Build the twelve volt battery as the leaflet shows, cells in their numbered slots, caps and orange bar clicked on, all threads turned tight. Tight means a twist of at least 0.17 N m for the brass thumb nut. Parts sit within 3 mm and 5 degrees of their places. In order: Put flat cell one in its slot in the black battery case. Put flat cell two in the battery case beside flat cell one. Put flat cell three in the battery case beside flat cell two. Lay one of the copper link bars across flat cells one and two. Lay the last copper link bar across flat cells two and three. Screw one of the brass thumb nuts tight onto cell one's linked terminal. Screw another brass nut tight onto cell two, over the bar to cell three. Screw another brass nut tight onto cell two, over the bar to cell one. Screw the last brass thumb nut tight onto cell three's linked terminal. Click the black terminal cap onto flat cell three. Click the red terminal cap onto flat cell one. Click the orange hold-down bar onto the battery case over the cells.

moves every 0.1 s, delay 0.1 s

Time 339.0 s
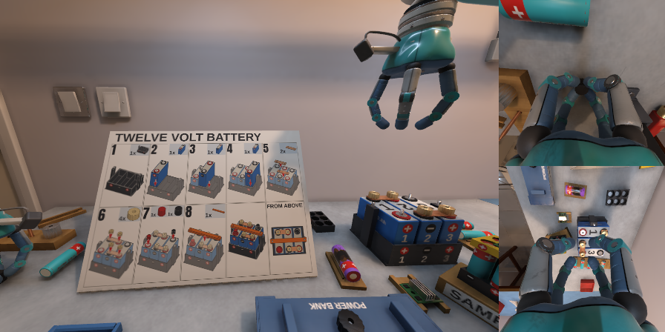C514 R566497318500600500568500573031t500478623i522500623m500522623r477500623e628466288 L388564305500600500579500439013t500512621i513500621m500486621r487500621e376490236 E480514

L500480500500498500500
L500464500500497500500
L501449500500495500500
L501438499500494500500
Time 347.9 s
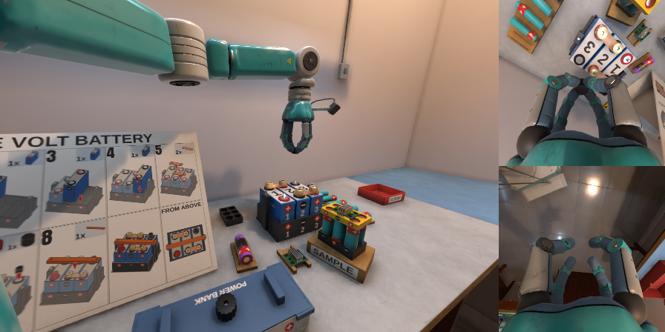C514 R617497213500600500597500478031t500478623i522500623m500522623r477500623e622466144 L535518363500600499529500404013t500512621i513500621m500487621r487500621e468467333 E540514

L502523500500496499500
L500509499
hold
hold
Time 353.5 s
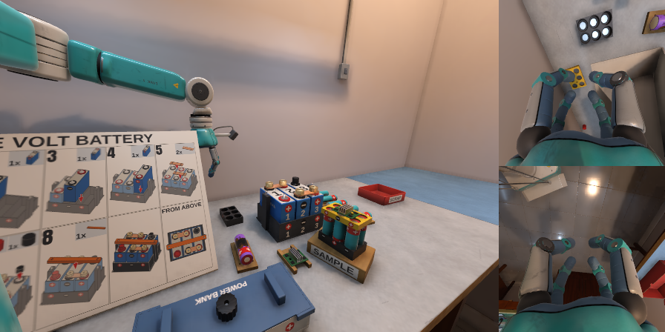C514 R617497213500600500597500477031t500478623i522500623m500522623r477500623e622466144 L465533361501600500585499447033t500523623i523500623m500477623r477500623e405466328 E540514

L438508481500494501500
L439508479500496500500
L440508478500496500500
L440509478499496500500
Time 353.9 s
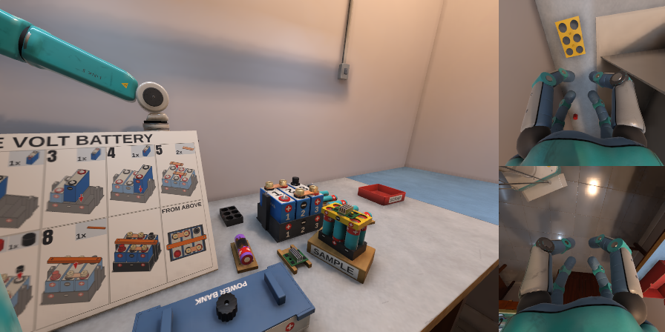C514 R617497213500600500597500478031t500478623i522500623m500522623r477500623e622466144 L439537353500600500590500456033t500523623i523500623m500477623r477500623e388456313 E540514

L440509478500496500500e483477464
L439509479501496500500
L439510479502497501500
L438511479503498502500
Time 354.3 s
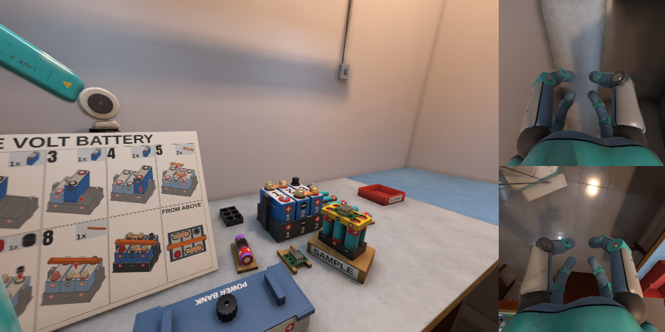C514 R617497213500600500597500477031t500478623i522500623m500522623r477500623e622466144 L416541345501600501592500461033t500523623i523500623m500477623r477500623e381446297 E540514

L442510481504498502500
L446510483505498502500
L456508487504498502500
L470505491502499502500
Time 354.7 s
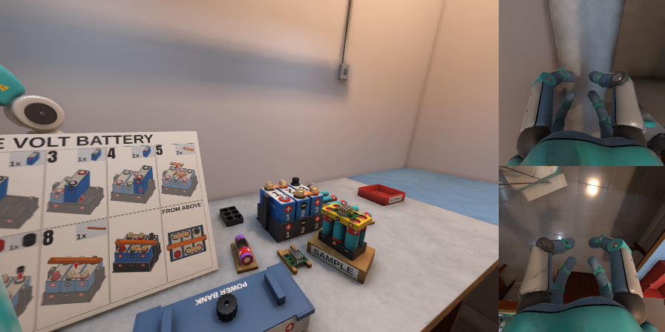C514 R617497213500600500597500478031t500478623i522500623m500522623r477500623e622466144 L388547337497600507593505464033t500523623i523500623m500477623r477500623e379439287 E540514

L484502495501500501500
hold
hold
hold
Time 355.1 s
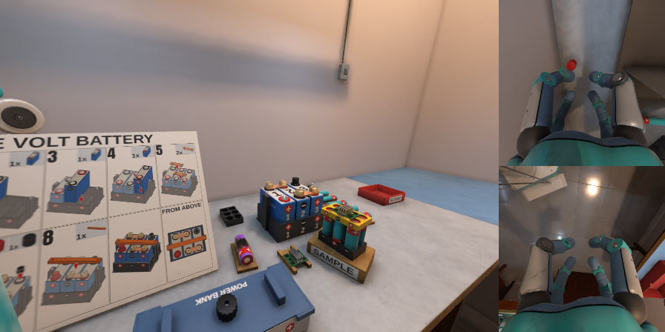C514 R617497213500600500597500478031t500478623i522500623m500522623r477500623e622466144 L382548335496600509593507464033t500523623i523500623m500477623r477500623e379438285 E540514

hold
hold
L501500500
Le499502499
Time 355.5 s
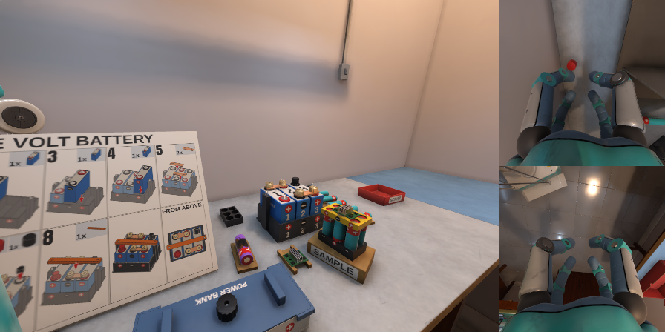C514 R617497213500600500597500477031t500478623i522500623m500522623r477500623e622466144 L383548335496600509593507464033t500523623i523500623m500477623r477500623e379438285 E540514

hold
hold
hold
L499504502502500501500
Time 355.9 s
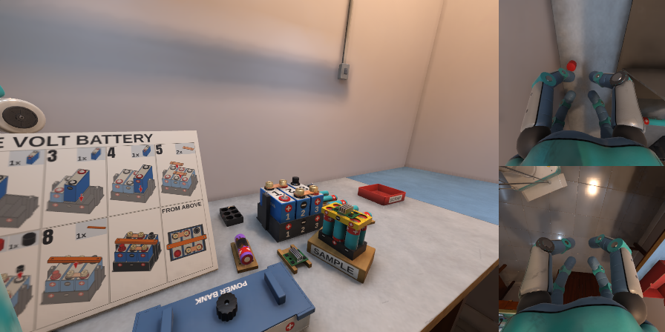C514 R617497213500600500597500478031t500478623i522500623m500522623r477500623e622466144 L383548335496600509593507464033t500523623i523500623m500477623r477500623e379438284 E540514

L498510505503500502500
L498516509505499502500
L498519510506499502500
L499519508504500502500
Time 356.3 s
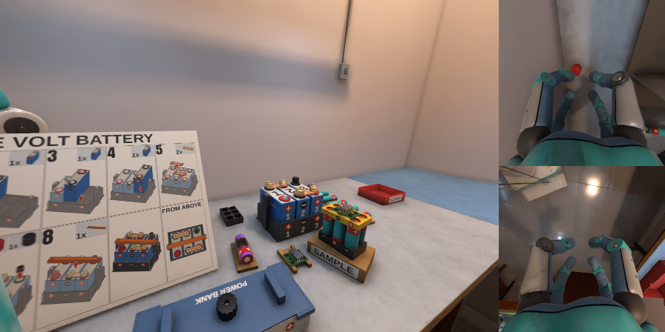C514 R617497213500600500597500478031t500478623i522500623m500522623r477500623e622466144 L382554338494599514593511466033t500523623i523500623m500477623r477500623e379440288 E540514

L499516505503500502500
L499514503
L499513501
L499512500
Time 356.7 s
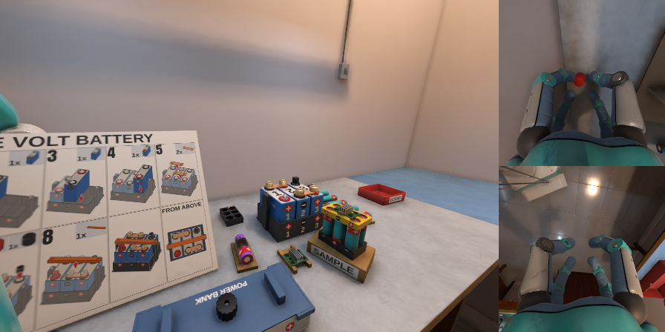C514 R617497213500600500597500478031t500478623i522500623m500522623r477500623e622466144 L382561340491598518593514466033t500523623i523500623m500477623r477500623e380444295 E540514

L499510499
L499505500
L500501500
hold
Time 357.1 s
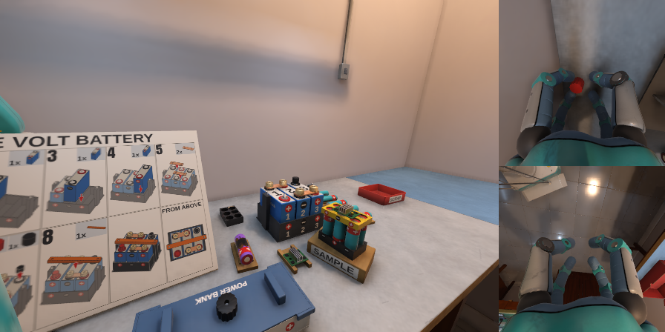C514 R617497213500600500597500477031t500478623i522500623m500522623r477500623e622466144 L381565340491598518593514466033t500523623i523500623m500477623r477500623e381447298 E540514

hold
Lt500498500i496500499m500504499r504500499
Lt500488495i482500492m500517492r518500492
Lt500497499i495500498m500505498r505500498
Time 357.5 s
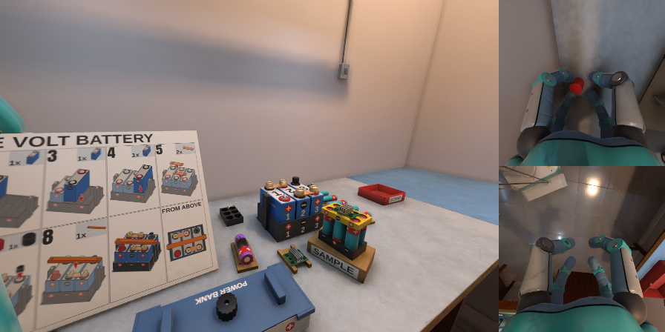C514 R617497213500600500597500477031t500478623i522500623m500522623r477500623e622466144 L382565340491598518593514466030t500522623i521500623m500479623r479500623e381447298 E540514

Lt500490495i484500492m500516492r515500492
L500499498498500499500t500490495i483500491m500516492r516500491
L501499496495500498500t500492497i487500494m500512495r513500494
L502499494493500497500t500494498i489500495m500510496r511500495
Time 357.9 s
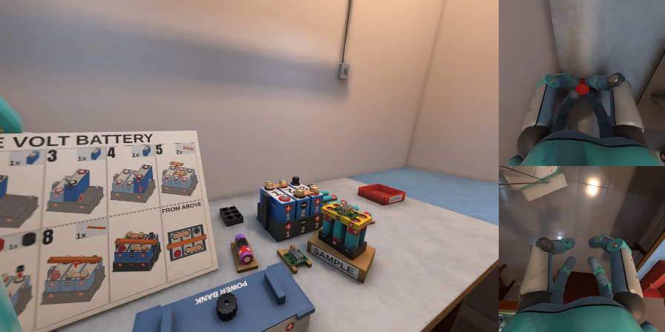C514 R617497213500600500597500478031t500478623i522500623m500522623r477500623e622466144 L382565340492598516593513466015t500515620i514500620m500487620r486500620e381447298 E540514

L503498493492500496500t500496498i490500495m500508496r509500496
L502498493491500496500t500498499i494500497m500505497r506500497
L502499493492500496500t500500499i497500499m500502499r503500499
L502499495494500497500t500501501i499500500m500499500r501500500
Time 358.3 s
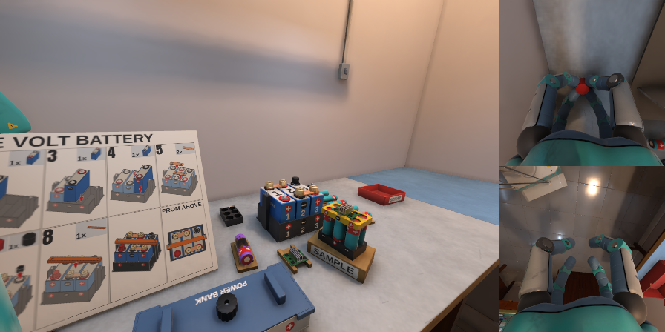C514 R617497213500600500597500478031t500478623i522500623m500522623r477500623e622466144 L383565337498600504594503465016t500516621i514500621m500486620r485500620e380448298 E540514

L501499497t500502501i500500501m500499501r500500501
Li499500500r501500500
L500499499i500500499m500499501r500500499
Lt500502502i505500502m500495502r495500502
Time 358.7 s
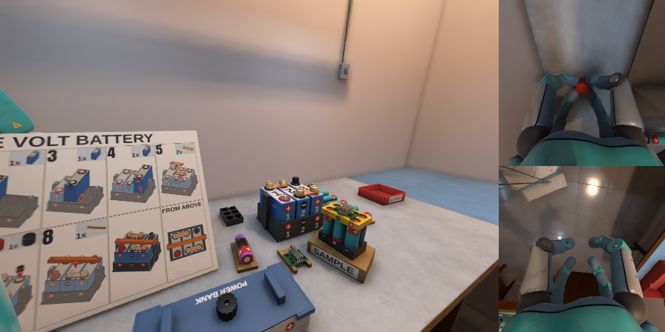C514 R617497213500600500597500478031t500478623i522500623m500522623r477500623e622466144 L384565335500600500594500465020t500518622i516500622m500485621r484500622e380448298 E540514

Li506500502r494500502
Lr496500502
Lt500495500i496500500m500504500r504500500
Lt500494500i495500500m500504500r505500500
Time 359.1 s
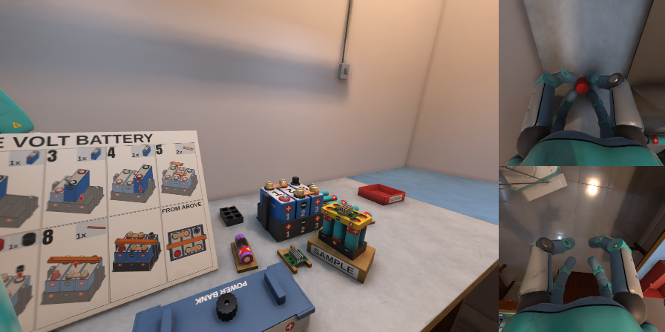C514 R617497213500600500597500478031t500478623i522500623m500522623r477500623e622466144 L384565335500600500594500465026t500520623i520500623m500481623r480500623e380448298 E540514

Lt500494500i495500500m500505500r505500500
Lt500497499i497500499m500503499r503500499
Lt500486492i480500489m500520489r520500489
Lt500477484i469500477m500532477r531500477
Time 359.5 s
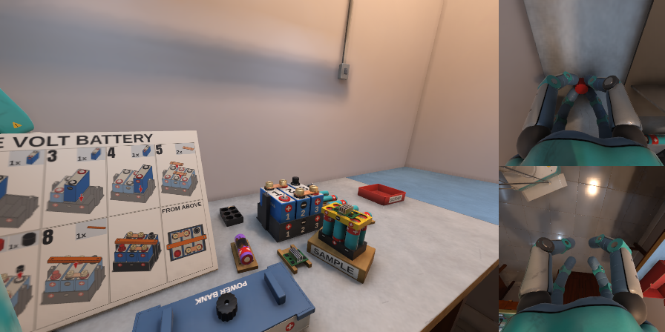C514 R617497213500600500597500478031t500478623i522500623m500522623r477500623e622466144 L384565335500600500594500465017t500514623i515500623m500484623r485500623e380448298 E540514

hold
Lt500480486i473500480m500529479r528500480
Li472500480m500530478r528500480
Lt500479486i472500479m500530477r529500479
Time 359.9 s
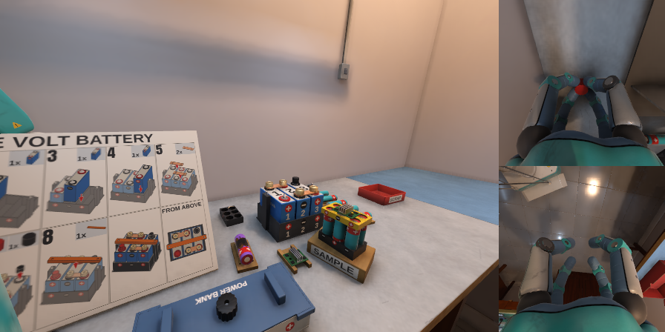C514 R617497213500600500597500478031t500478623i522500623m500522623r477500623e622466144 L384565335500600500594500465013t500512622i513500622m500486622r486500622e380448298 E540514

Lt500479485i471500478m500531476r530500478
L500497500
L500491500
L503481499t500478485i470500477m500532475r531500477
L511467498500501500500t500478484i469500476m500533474r531500476
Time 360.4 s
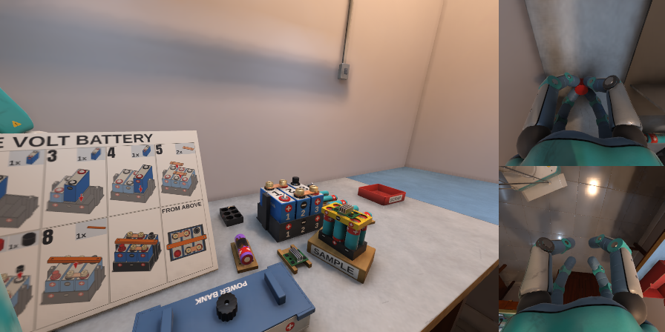C514 R617497213500600500597500478031t500478623i522500623m500522623r477500623e622466144 L384564335500600500594500465013t500512622i513500622m500486622r486500622e380447297 E540514

L521458497500502500500
L531456500e498483476
L540463505500501499500
L549476514500502499500
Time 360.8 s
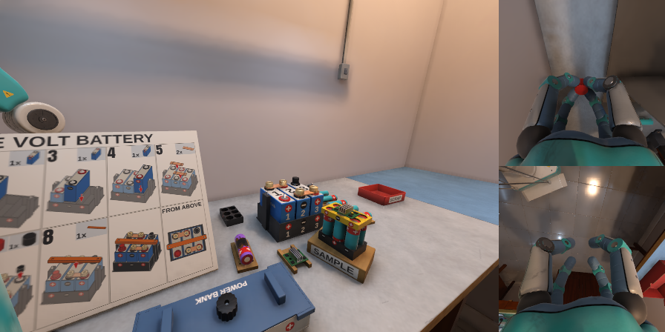C514 R617497213500600500597500477031t500478623i522500623m500522623r477500623e622466144 L392548335499600500593501463013t500512622i513500622m500486622r487500622e379440288 E540514

L554488521t500477484m500534473r532500475
L558494525499501500500
L559495526500501500500
L558495526500502500500
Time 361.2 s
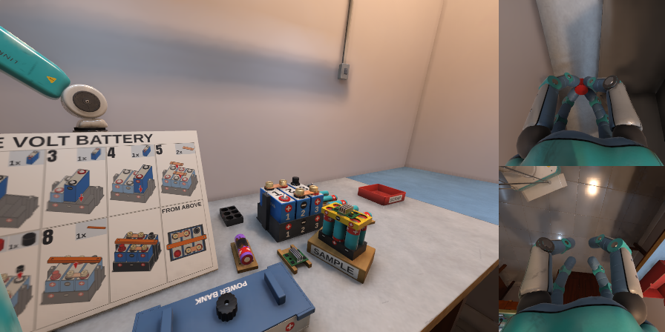C514 R617497213500600500597500478031t500478623i522500623m500522623r477500623e622466144 L414541343500600500592500461013t500512622i513500622m500486622r487500622e381443295 E540514

L557495525500502499500
L558495526
L558495525501501500500
L559494523501502500500e533528538
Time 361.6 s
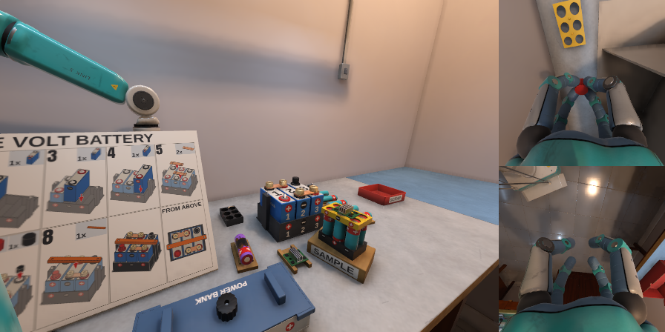C514 R617497213500600500597500478031t500478623i522500623m500522623r477500623e622466144 L440539354500600500591499459013t500512622i513500622m500486622r487500622e388456312 E540514

L560493518
L560490510500501500500
L561488500500502500500
L559485490
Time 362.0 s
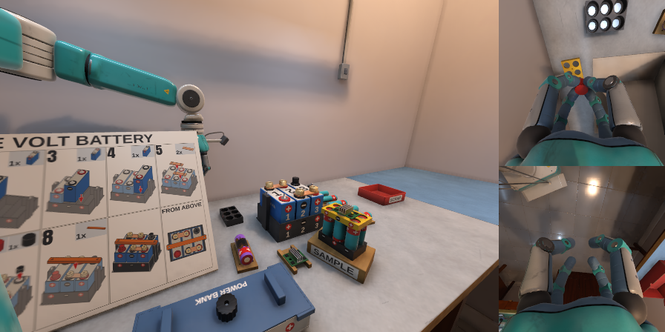C514 R617497213500600500597500478031t500478623i522500623m500522623r477500623e622466144 L466536361500600500590500457013t500512622i513500622m500486622r487500622e403467327 E540514

L557483480
L555482473500501499500
Re500501500 L553483470500502499500e541500512
L554487469e546500510
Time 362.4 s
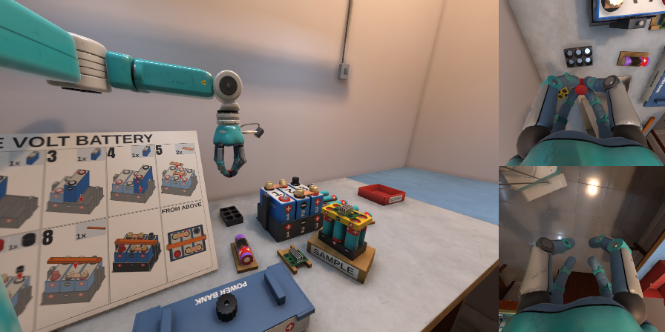C514 R617497213500600500597500477031t500478623i522500623m500522623r477500623e622466144 L490530354500600500590500456013t500512622i513500622m500486622r487500622e420471335 E540514

L553493470e549504508
L550498474i469499477r531499476e548505505
L543501478
L530502485
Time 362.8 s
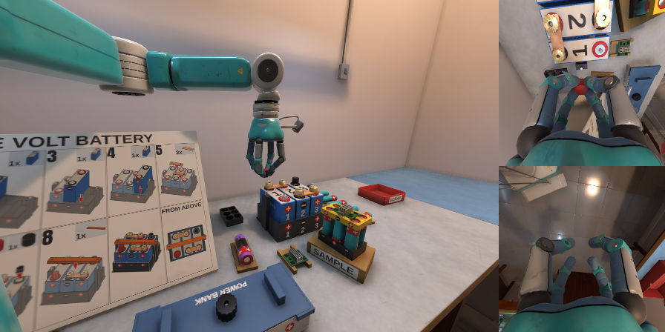C514 R617497213500600500597500478031t500478623i522500623m500522623r477500623e622466144 L513526342500600500589500455013t500512622i513500622m500486622r487500622e440472338 E540514

L517501491
L507501496
hold
hold
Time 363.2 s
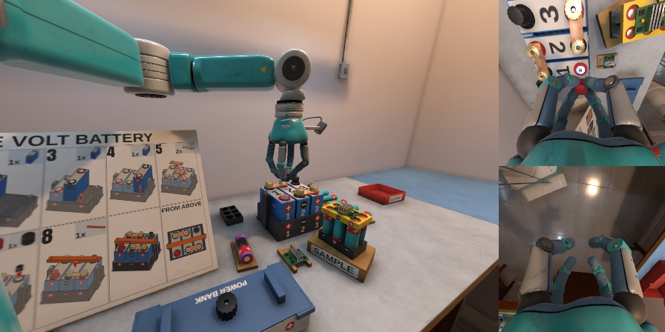C514 R617497213500600500597500478031t500478623i522500623m500522623r477500623e622466144 L523527337500600500589500455013t500512622i513500622m500486622r487500622e450473338 E540514

hold
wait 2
L498498499
hold
hold
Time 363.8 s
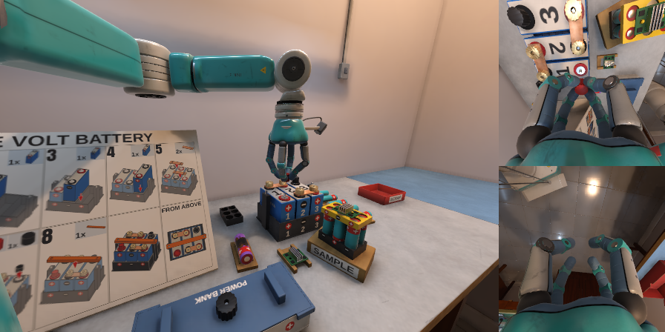C514 R617497213500600500597500478031t500478623i522500623m500522623r477500623e622466144 L522527337501600500589499454013t500512622i513500622m500486622r487500622e449473338 E540514

Lt500478485i470499477m500534472r531499476
hold
hold
L499503500
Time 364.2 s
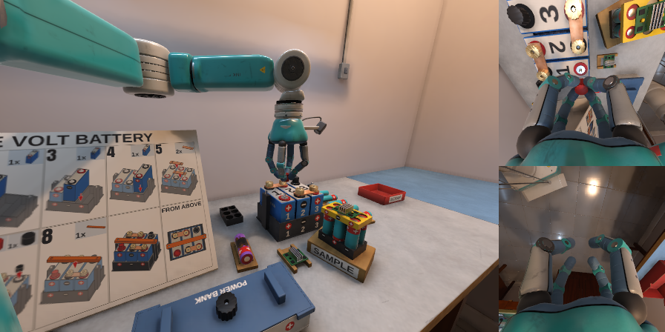C514 R617497213500600500597500478031t500478623i522500623m500522623r477500623e622466144 L522527337501600500589499454013t500512622i513500622m500486622r487500622e449473338 E540514

L499511500
L499517500
L500519500
L500517500
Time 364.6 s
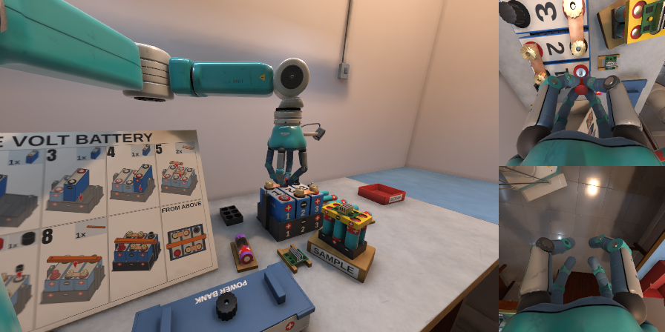C514 R617497213500600500597500478031t500478623i522500623m500522623r477500623e622466144 L522531338500600500589500455013t500512622i513500622m500486622r487500622e449475338 E540514

L500513500
L500508500i470499477m500534471r532499475
Lt500477484i469499477r532499475
Li469499476m500535470r533499474
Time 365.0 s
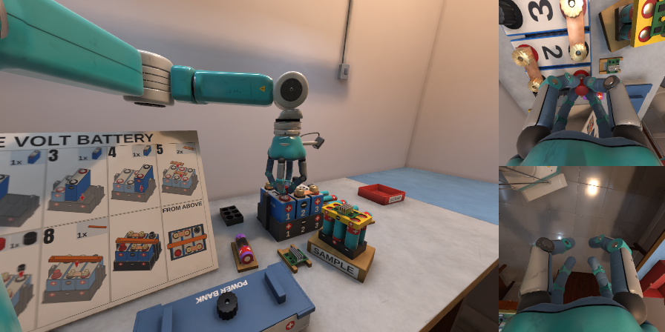C514 R617497213501600500597500477031t500478623i522500623m500522623r477500623e622466145 L522536338501600500589499455013t500512622i513500621m500486622r486500622e449477338 E540514

Lt500476483i468500474m500534473r534500473
Lt500476482r534500472
L499504500
L499499500
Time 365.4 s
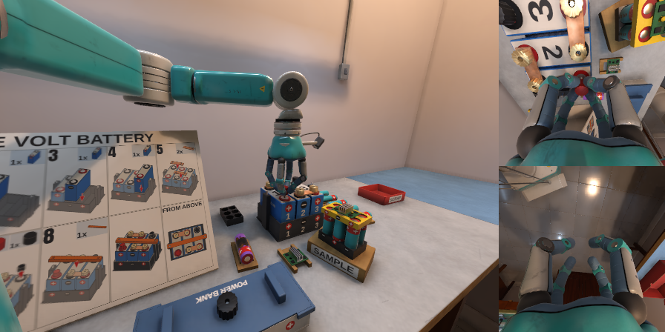C514 R617497213500600500597500478031t500478623i522500623m500522623r477500623e622466144 L522536338501600500589499455013t500512622i513500621m500486621r486500622e449477338 E540514

L500489500t500475481i467500472m500535471r535500471
L500477500500500501500
L500475499
L499483497
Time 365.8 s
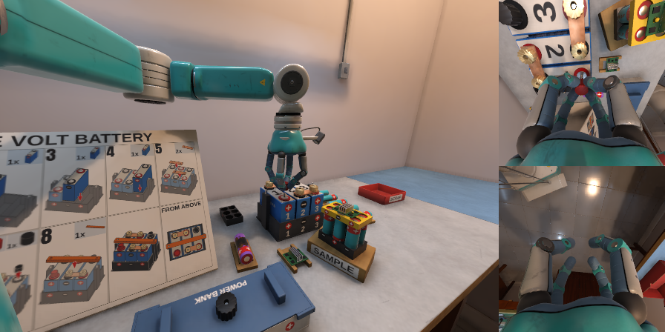C514 R617497213500600500597500478031t500478623i522500623m500522623r477500623e622466144 L522531338500600500589500455013t500512622i513500621m500486622r486500622e449475338 E540514

L499491498
hold
hold
L500505500
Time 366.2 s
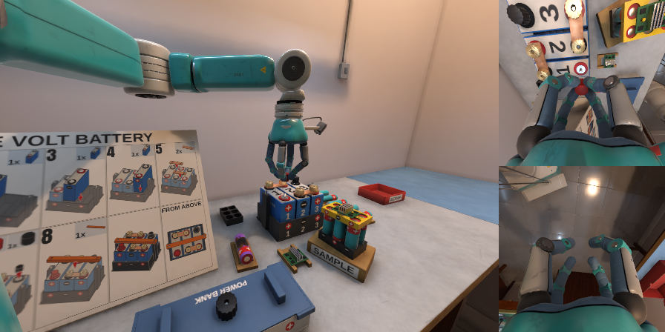C514 R617497213500600500597500478031t500478623i522500623m500522623r477500623e622466144 L522527337500600500589500454013t500512622i513500621m500486622r486500622e449473338 E540514

L500513501
L500519501
L500519500
L500516499
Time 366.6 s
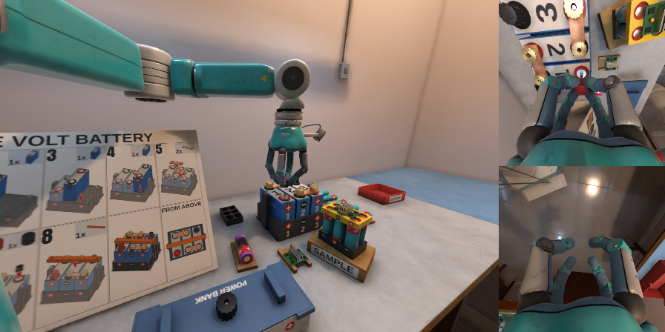C514 R617497213500600500597500478031t500478623i522500623m500522623r477500623e622466144 L522532338500600500589500455013t500512622i513500621m500486622r486500622e450475338 E540514

L499512499
L499507499
hold
hold
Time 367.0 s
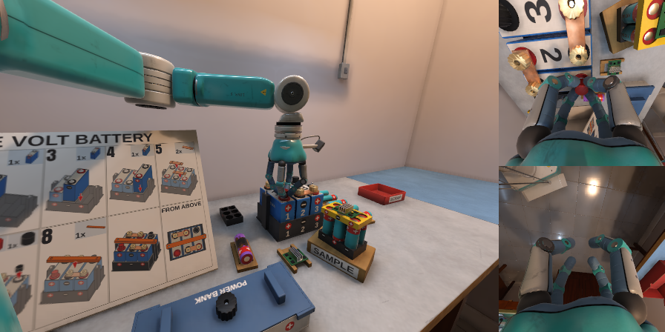C514 R617497213500600500597500478031t500478623i522500623m500522623r477500623e622466144 L523538338500600500589500455013t500512622i513500621m500486622r487500622e450478338 E540514

hold
L499503499
L499506499
L498509499
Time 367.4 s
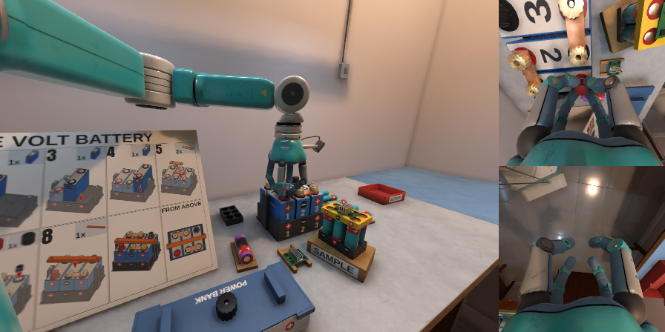C514 R617497213500600500597500478031t500478623i522500623m500522623r477500623e622466144 L523538338500600500589500455013t500512622i513500621m500486622r487500622e450478338 E540514

L498512500
Li466500472m500536470
Li466500471r535500470
Lt500474480i465500470m500536469r535500469
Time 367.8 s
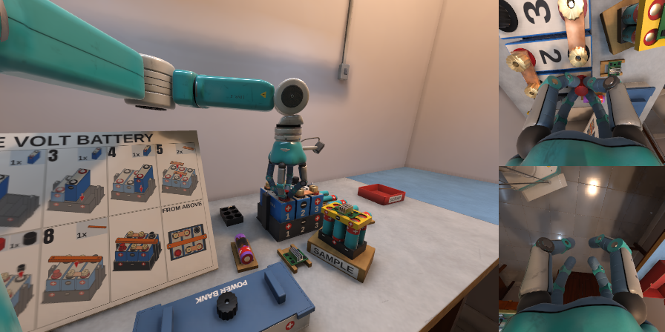C514 R617497213500600500597500478031t500478623i522500623m500522623r477500623e622466145 L523539338501600501589500454013t500512621i513500621m500486621r487500621e450479338 E540514

hold
L498510499i465500469m500537468r536500469
L498507499
L498503499
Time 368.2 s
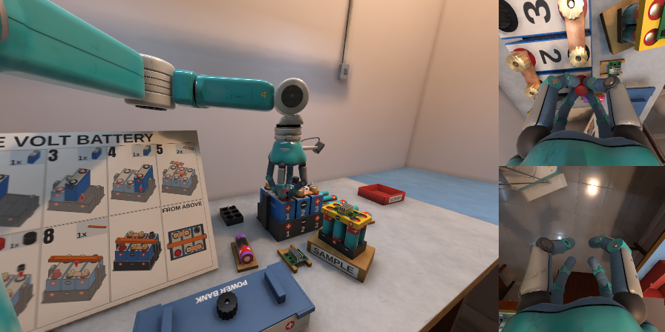C514 R617497213500600500597500478031t500478623i522500623m500522623r477500623e622466144 L523539338501600501589500455013t500512621i513500621m500486621r487500621e450479338 E540514

L498500499
L498497499
L498497499
hold
